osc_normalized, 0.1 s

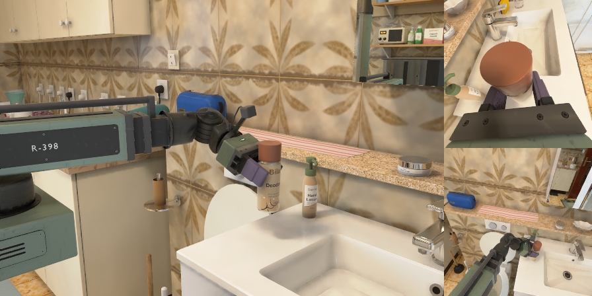R 512 -264 1034, 18 -86 -47, -98 -20 0, 46. Base. Camera -111 -835 1287, 64 73 -23, 75 -66 -1

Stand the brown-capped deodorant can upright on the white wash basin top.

[0.003, -0.001, -0.065, 0.000, 0.000, 0.000, 0.23, 0.000, 0.000, 0.000]
